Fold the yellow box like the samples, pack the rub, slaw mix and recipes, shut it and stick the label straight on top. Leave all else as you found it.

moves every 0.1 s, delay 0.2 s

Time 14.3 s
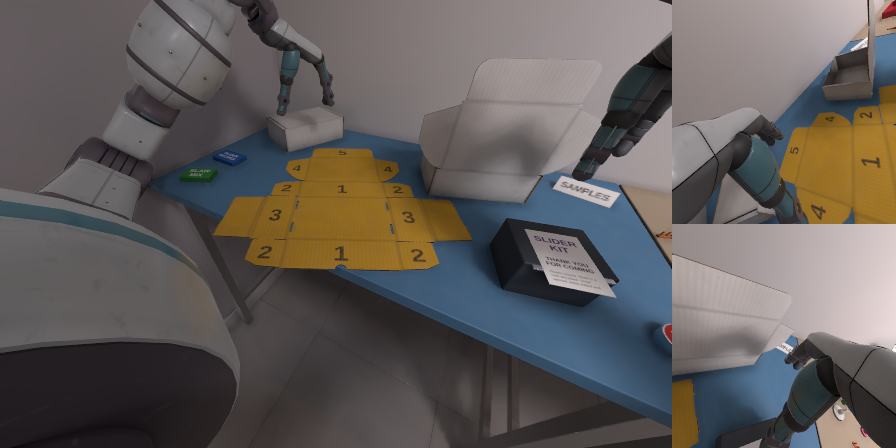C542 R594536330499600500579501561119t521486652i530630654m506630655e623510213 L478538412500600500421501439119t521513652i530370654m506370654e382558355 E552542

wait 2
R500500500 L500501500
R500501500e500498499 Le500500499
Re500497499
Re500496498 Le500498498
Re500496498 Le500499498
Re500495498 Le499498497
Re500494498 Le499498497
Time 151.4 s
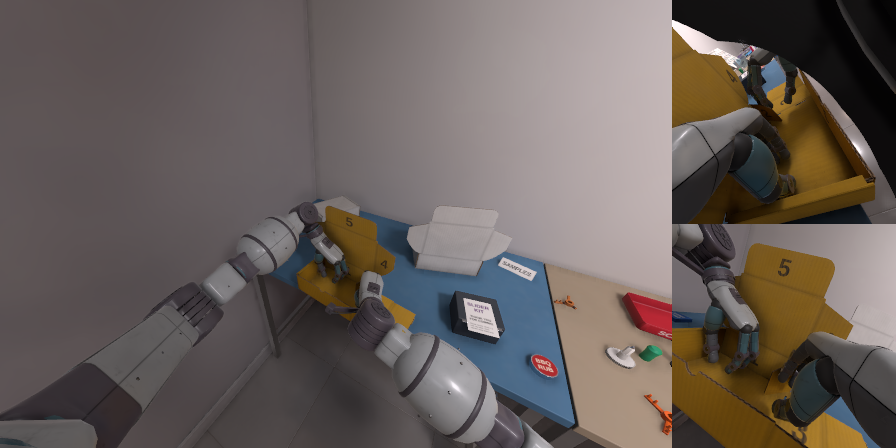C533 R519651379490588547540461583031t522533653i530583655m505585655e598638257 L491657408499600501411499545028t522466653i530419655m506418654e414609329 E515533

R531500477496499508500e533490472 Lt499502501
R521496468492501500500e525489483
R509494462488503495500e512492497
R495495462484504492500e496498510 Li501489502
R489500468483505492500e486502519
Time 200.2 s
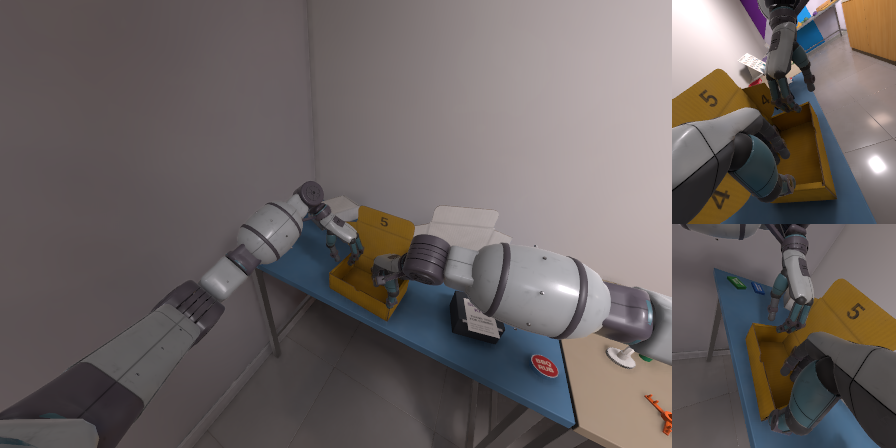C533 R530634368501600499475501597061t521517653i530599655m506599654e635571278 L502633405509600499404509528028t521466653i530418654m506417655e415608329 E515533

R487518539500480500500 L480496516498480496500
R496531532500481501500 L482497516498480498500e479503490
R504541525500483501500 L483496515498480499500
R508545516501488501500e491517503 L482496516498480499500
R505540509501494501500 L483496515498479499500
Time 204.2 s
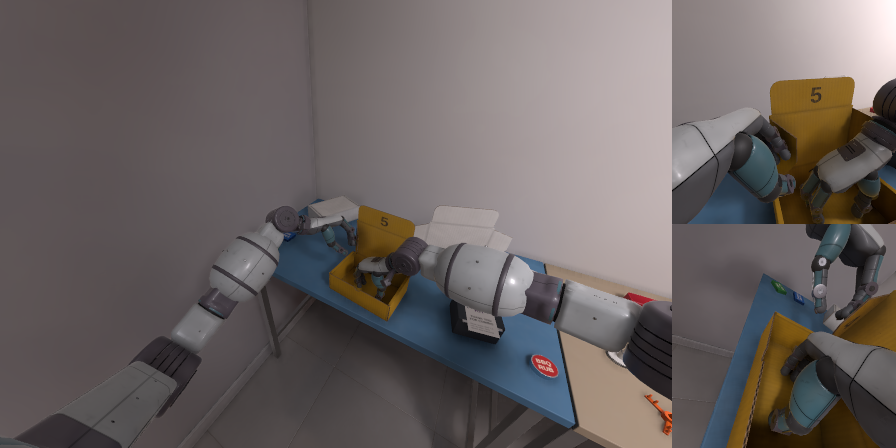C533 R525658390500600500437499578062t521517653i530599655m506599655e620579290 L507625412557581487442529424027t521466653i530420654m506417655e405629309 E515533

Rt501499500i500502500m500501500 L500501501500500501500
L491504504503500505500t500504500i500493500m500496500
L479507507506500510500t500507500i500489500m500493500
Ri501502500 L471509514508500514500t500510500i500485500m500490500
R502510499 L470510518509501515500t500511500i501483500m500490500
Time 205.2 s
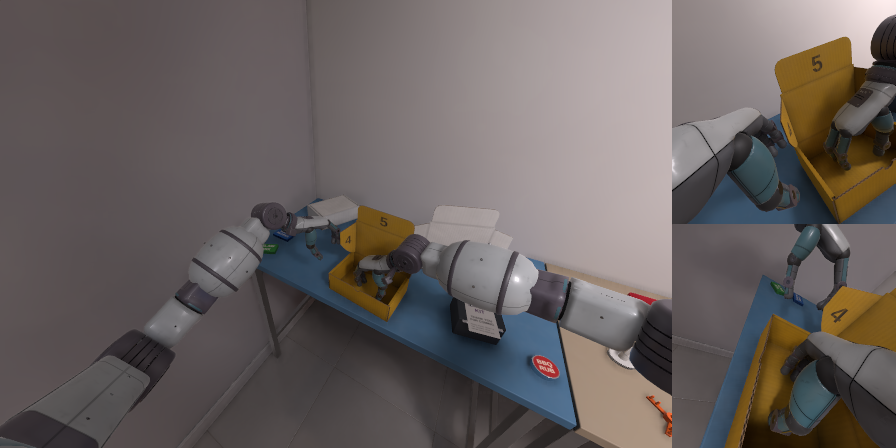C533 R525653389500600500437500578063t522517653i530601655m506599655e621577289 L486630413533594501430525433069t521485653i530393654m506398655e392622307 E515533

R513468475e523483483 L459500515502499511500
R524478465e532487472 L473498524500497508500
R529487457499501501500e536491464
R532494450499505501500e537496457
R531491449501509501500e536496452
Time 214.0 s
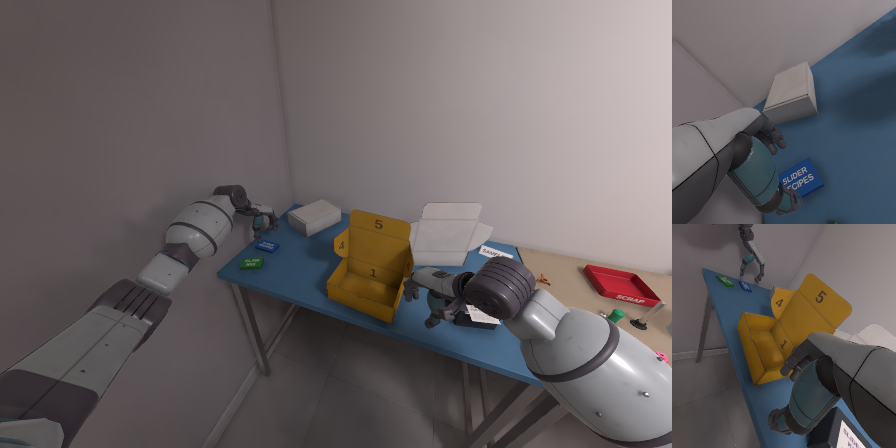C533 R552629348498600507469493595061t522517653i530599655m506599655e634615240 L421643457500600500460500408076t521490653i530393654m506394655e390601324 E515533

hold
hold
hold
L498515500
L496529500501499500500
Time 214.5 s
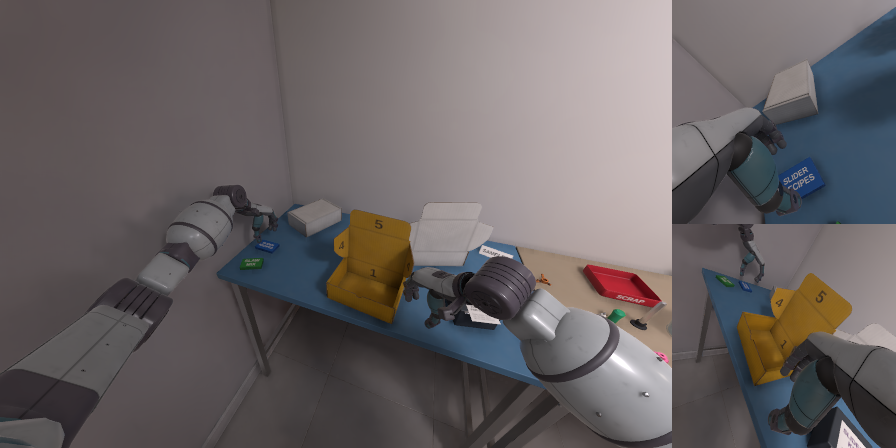C533 R552629348498600507469493595061t522517653i530599655m506599655e634615239 L420643458500600500460500408076t521490653i530393654m506394655e391601324 E515533

L496536499
L497528500
L499518501
L500514499
L501507500
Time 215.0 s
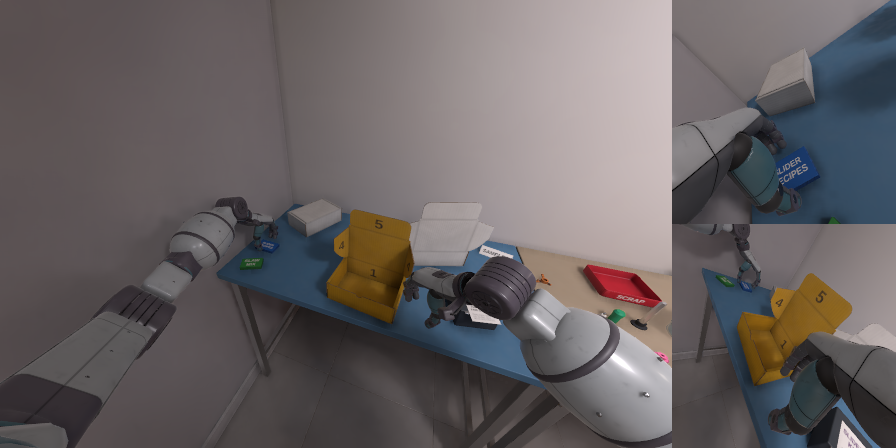C533 R552629348498600507469493595061t522517653i530599655m506599655e635615239 L419655458500600500461500408076t521490653i530393654m506394655e392604322 E515533

L500503500
hold
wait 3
L500500499
Lm500501499
hold
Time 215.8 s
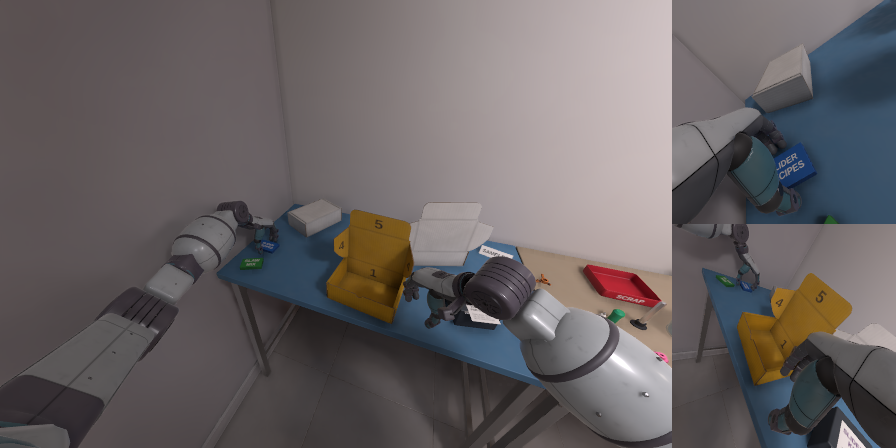C533 R552629348498600507469493595061t522517653i530599655m506599655e634615239 L419658458500600501461501408076t521490653i530393654m506393655e393606322 E515533

hold
Lm500499500
L500499500
Lt500497500i500504500m500503501
Lt500495500i500506500m500505500
Li500506500m500505500
Lt500496500i500505500m500505500
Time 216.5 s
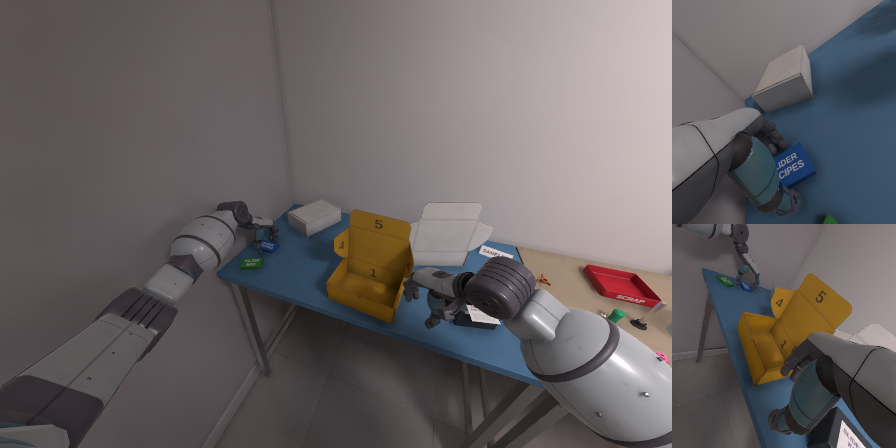C533 R552629348498600507469493595061t522517653i530599655m506599655e634615239 L419658457500600500461500408075t521489653i530394654m506394654e393606322 E515533

Lt500496500i500505500m500505500
Li500505500m500505500
Lt500496500i500505500m500505500
Lt500496500i500505500m500505500
Lt500501500i500505500m500505500
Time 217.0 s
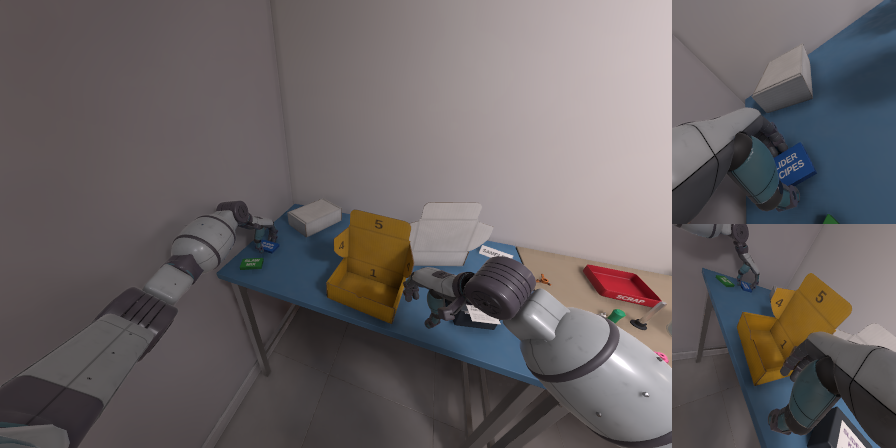C533 R552629348498600507469493595061t522517653i530599655m506599655e634615239 L419658457500600500461500408060t521483653i530403654m506402654e393606322 E515533

Lt500498500i500501500m500499500
Lt501493500i500501500m500499500
Lt501488499i500503500m500500499
Lt501490499i500504499m500503499
Lt500490499i500508499m500506499
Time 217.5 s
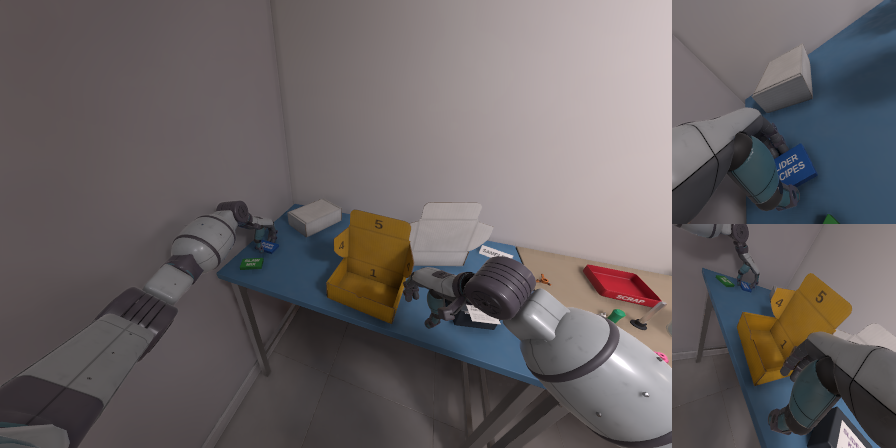C533 R552629348498600507469493595061t522517653i530599655m506599655e634615239 L419658457500600500461500408056t521482654i530406655m506405655e393606322 E515533

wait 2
Lm500504499
L500497500
L501483497500501500500
L504468492500503500500
L509464477500508500500
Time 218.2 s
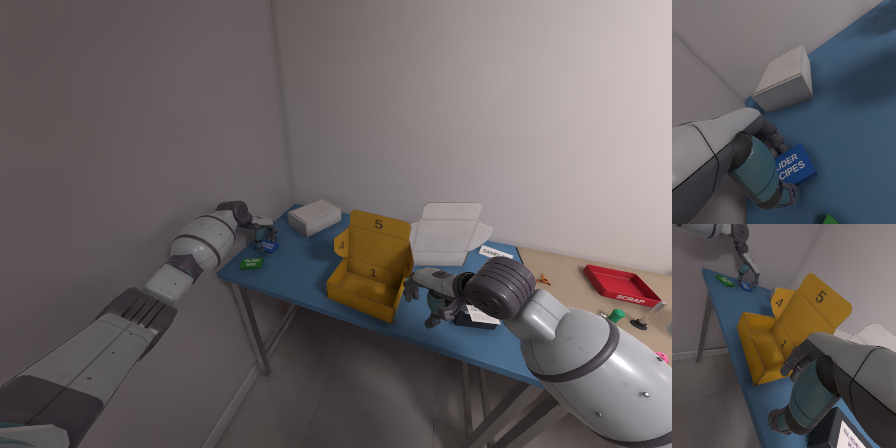C533 R552629348498600507469493595061t522517653i530599655m506599655e634615239 L419657457500600500461500408054t521480654i530407655m506406654e392605322 E515533

L516472460499513500500
L523482451499517500500
L528484452499519499500e475504479
L531488457499520499500
L532491460499521499500
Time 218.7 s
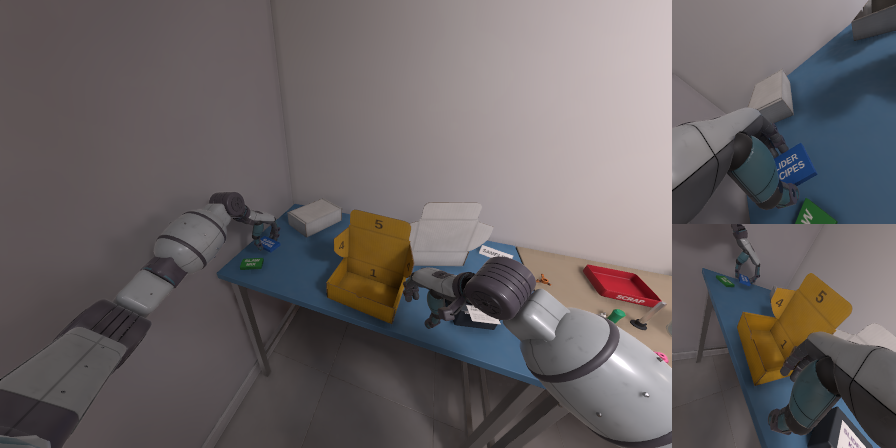C533 R552629348498600507469493595061t522517653i530599655m506599655e635615239 L426643442499600501445500417054t521480654i530407655m506406654e382606315 E515533

L535494462498521499500
L534494464498520499500
L535494465499520500500
L535495465499521500500
L535495465499521499500
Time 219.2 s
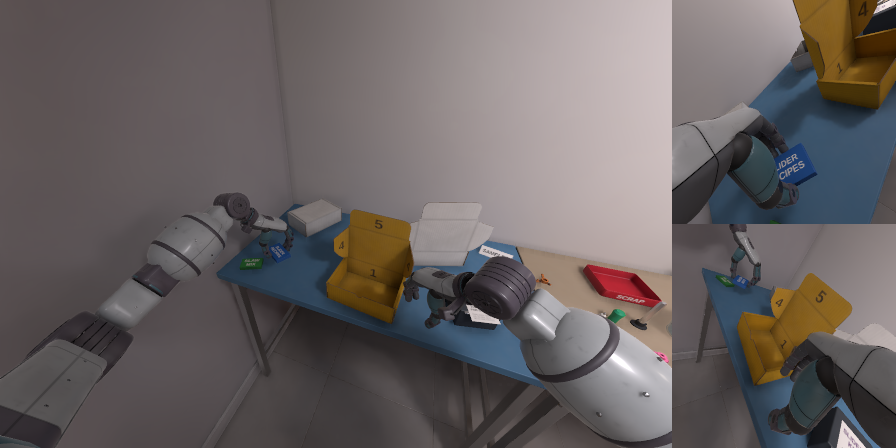C533 R552629348498600507469493595061t522517653i530599655m506599655e634615239 L442639422500600501420500440054t521480654i530407655m506406654e376608309 E515533

L535495465498521499500
L535495466499520499500
L536495466499520500500
L536495468499521500500
L538494471499521500500
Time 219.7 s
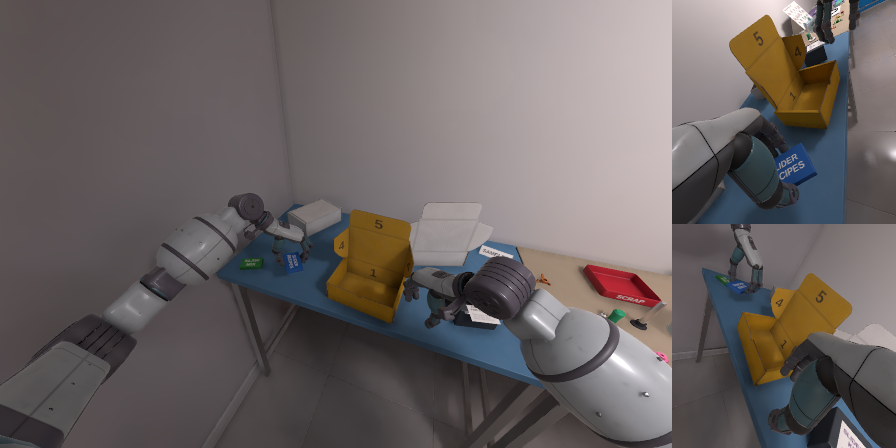C533 R552629348498600507469493595061t522517653i530599655m506599655e634615239 L460636405500600501404500472054t521480654i530407655m506406654e377610308 E515533

L540493476499521499500
L543493481499520499500
L547494487499517500500
L551495493499513500500
L552498496499507500500
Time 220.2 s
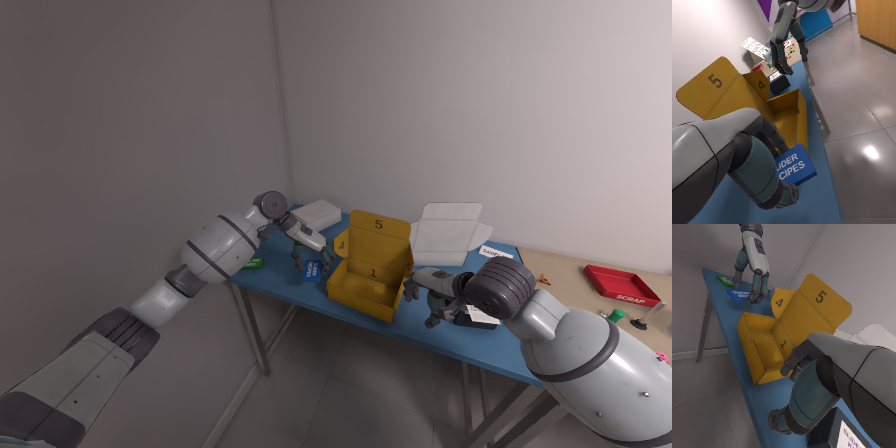C533 R552629348498600507469493595061t522517653i530599655m506599655e634615239 L479633393500600501400500507054t521480654i530407655m506406654e386611313 E515533

L551501498499503500500
L549502498
L548502499
L548502498
L546505498
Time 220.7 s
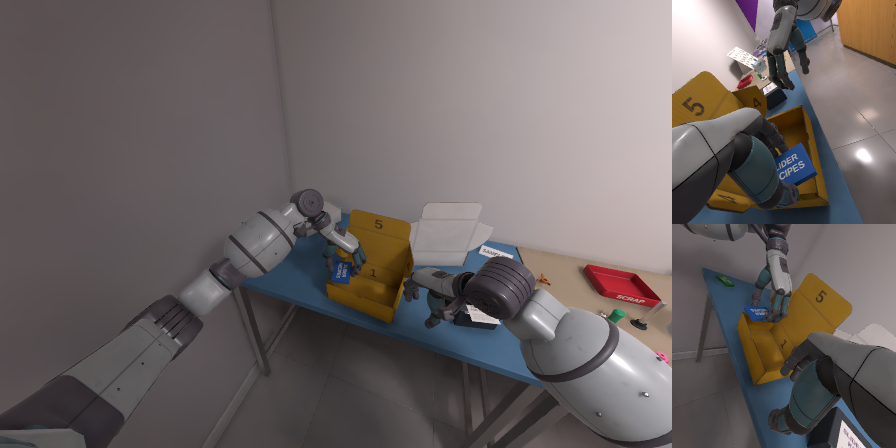C533 R552629348498600507470493595061t522517653i530599655m506599655e634615239 L504633391500600500401500516054t521480654i530407655m506406654e404613322 E515533

L538514499
L527525499
L513534500
L503537499
L499537500
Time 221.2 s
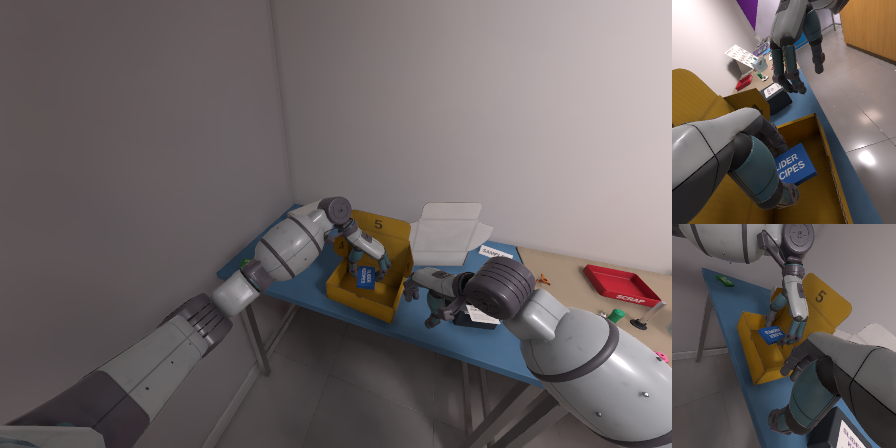C533 R552629348498600507470493595061t522517653i530599655m506599655e634615239 L523640390499600499401499516054t521480654i530407655m506406654e419615326 E515533

L499534500
L500526500
L500516499
L500506500
hold
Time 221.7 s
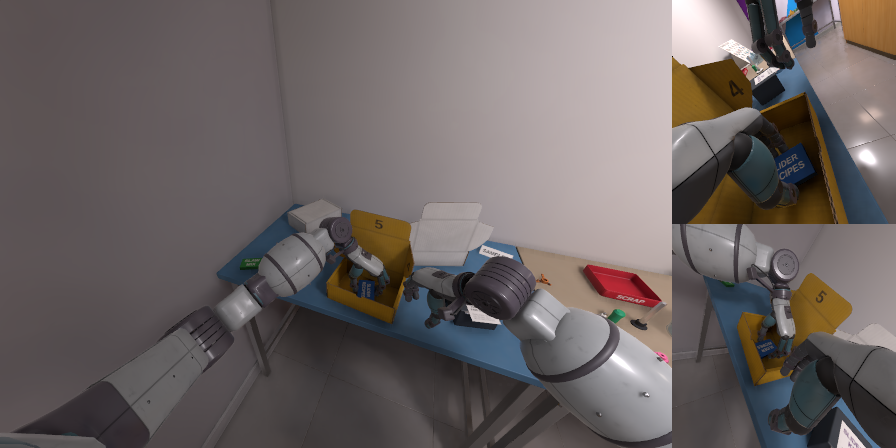C533 R552629348498600507469493595061t522517653i530599655m506599655e634615239 L523656390500600500401500516054t521480654i530407655m506406654e420621321 E515533

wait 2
Lt500495500i500503500m500502500
L500500500t500499500i500501500m500501500
Lt500501500i500499500m500499500
hold
Li500499500m500499500
Lt500501500i500499500m500498500
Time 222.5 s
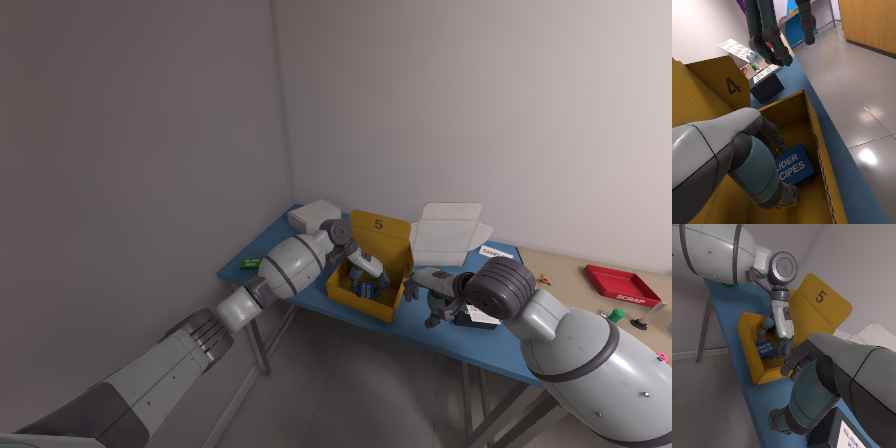C533 R552629348498600507469493595061t522517653i530599655m506599655e634615239 L523657390500600500401500516056t521482654i530406655m506406655e420621321 E515533

Lt500505500i500494500m500495500
Lt500508500i500491500m500492500
Lt500505500m500493500
hold
hold
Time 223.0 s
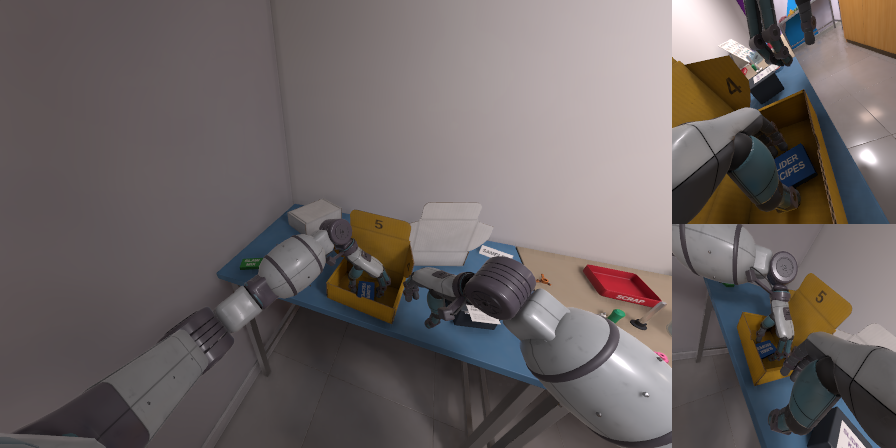C533 R552629348498600507469493595061t522517653i530599655m506599655e634615239 L523657390500600500401500516070t521488654i530398655m506398655e420621321 E515533

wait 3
R523502499t500496500i500503500m500503500 L500483500t500498500i500502500m500502500
R545504497499500499500t500495500i500505500m500505500 L500465500t501496500
R561504495 L499452501t500500499i500501500
R560504495498500500500 L496455499t500499500i500501500
R559505496 L479465500i499500500
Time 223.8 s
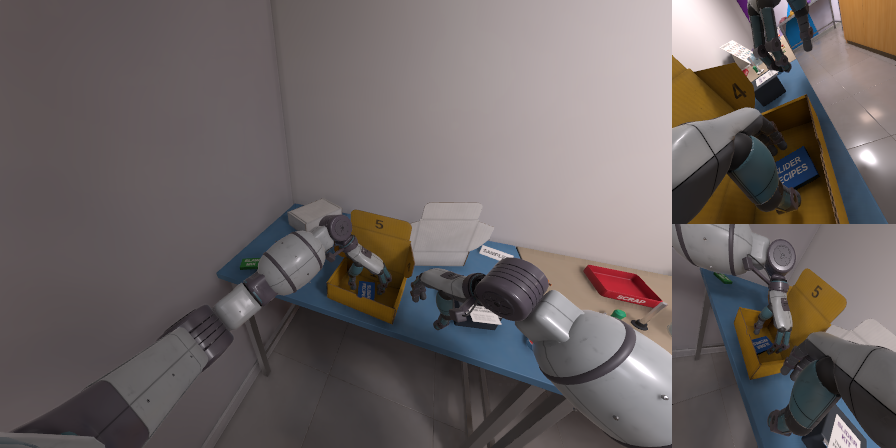C533 R560630348498600506469494595067t522515653i530602655m506602655e639612234 L523651390500600500401500516070t521487654i530397655m506397655e420619322 E515533

R558505497498500500500t500499500 L461475502
R557505497 L447486503
R557504497499499499500 L443491502
R558504496499499499500 L443495500500496500500
R559504496498500499500 L445498499499492500500
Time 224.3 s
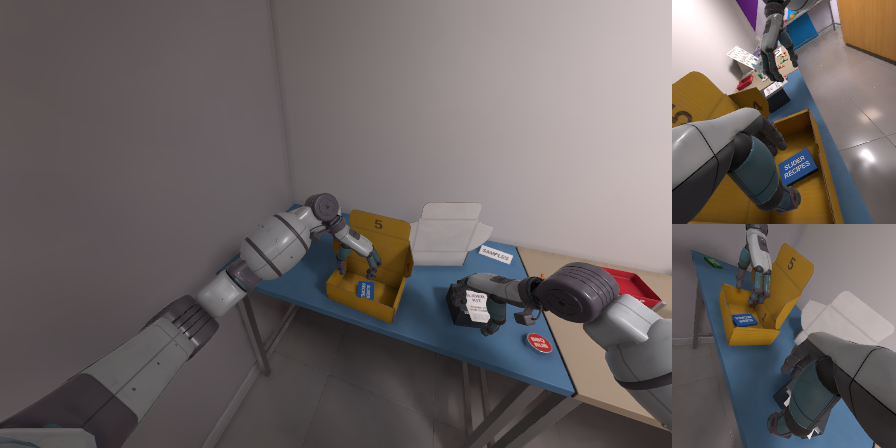C533 R589632346498600504469496595071t522512653i530604655m506604655e649600219 L510635390500600500401500516068t521486654i529398655m506398655e410614323 E515533

R559505496 L449500498499487500500
R558504496 L455502499499483500500
R558506496499500499500 L461503501500481501500i501500500
R556508497498500499500 L465503504500480501500
R548520497 L467502507500480500500
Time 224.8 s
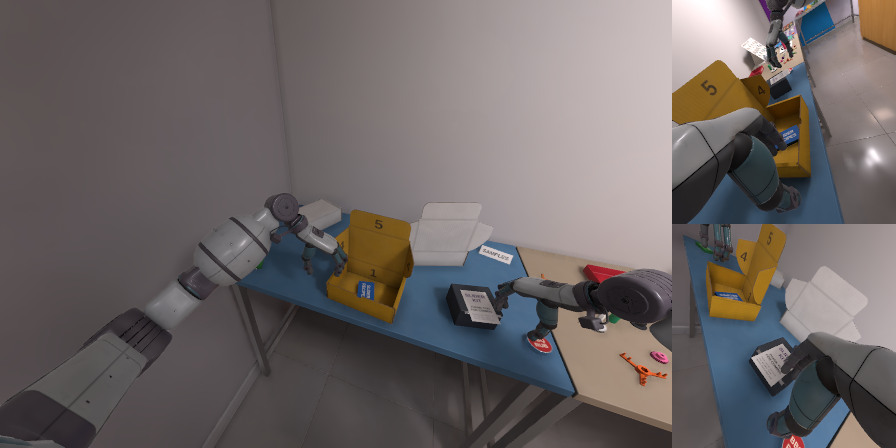C533 R616634344499600502469498595071t522512653i530604655m506604655e655590208 L486633390501600500400501503068t521486654i529398655m506398655e388614313 E515533

R538528498499500499500 L468503509500480500500
R521523499 L469501511500481500500
L469500512500481501500
R500500500 L469501513500481501500
L469501513500480500500
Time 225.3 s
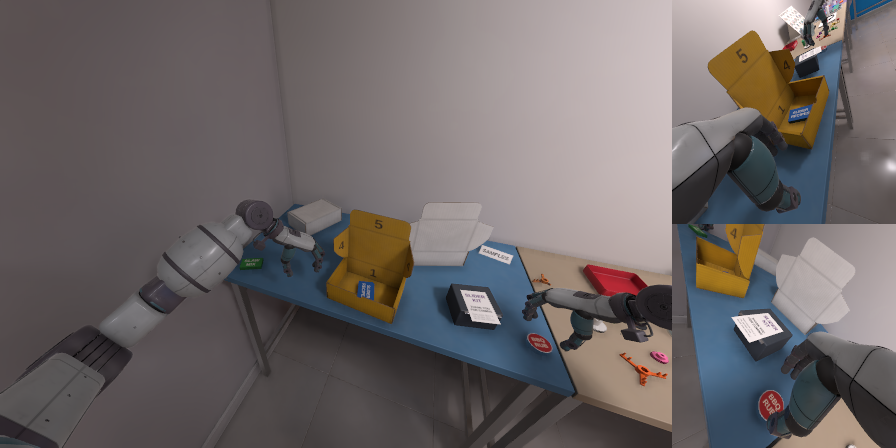C533 R640643342499600500468500595071t522512653i530604655m506604655e655588205 L467634394500600500406500465068t521486654i530398655m506398655e375613304 E515533

L470501513501480500500
L471500514501481500500
L471501514501481501500
L470501514500481501500
L470501514500480500500
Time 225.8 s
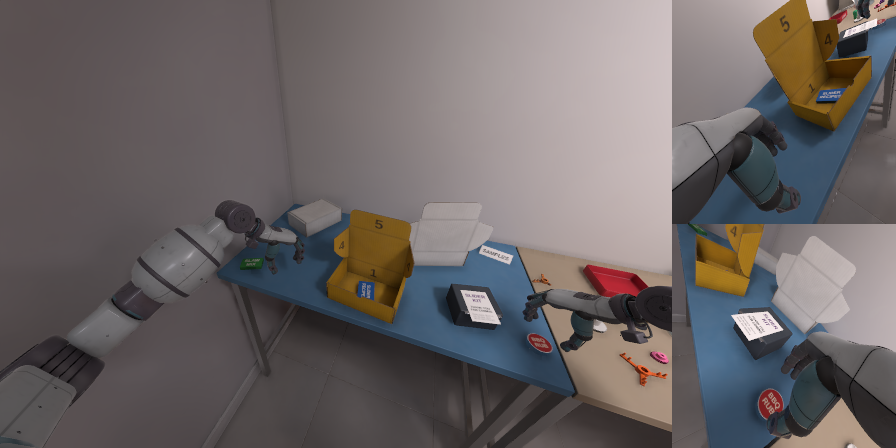C533 R640644342500600500468500595071t522512653i530604655m506604655e656588205 L452635401500600500423500436068t521486654i530398655m506398655e368611297 E515533

L470501514500480500500
L470501514501480501500
L470502514501481501500
L471502515501481501500
L471502517500481501500
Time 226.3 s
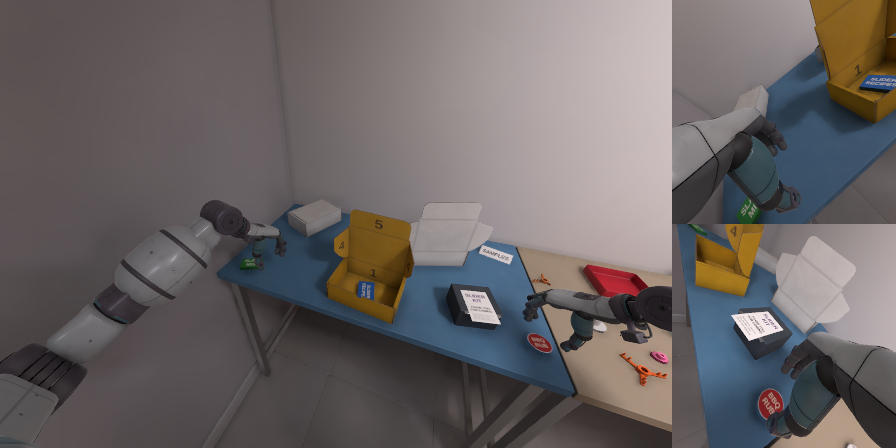C533 R640644342500600500468500595071t522512653i530604655m506604655e656588205 L437635408500600500449500414068t521486654i530398655m506398655e363610294 E515533

L472505518500481501500
L473506520500480500500
L474509523501480500500
L475511526501480501500
L476514529500481501500
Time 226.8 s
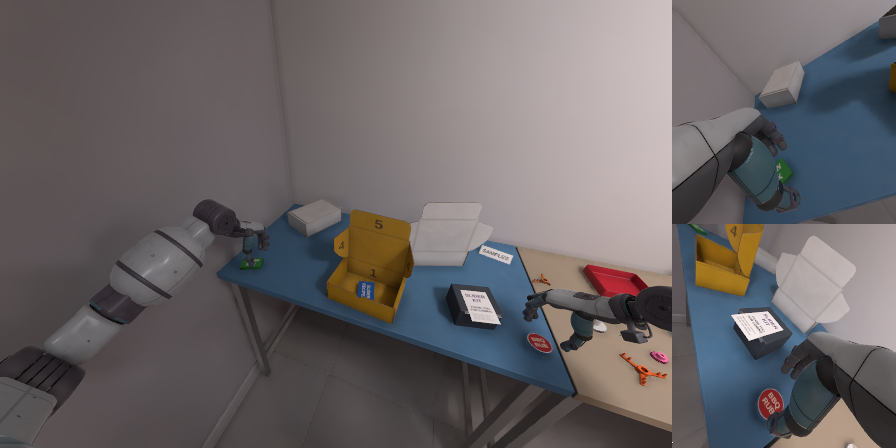C533 R640644342500600500468500595071t522512653i530604655m506604655e656588205 L423637416501600499480500402068t521486654i530398655m506398655e364611293 E515533

L479515529500482501500
L487510520500488501500
L495505508
hold
hold
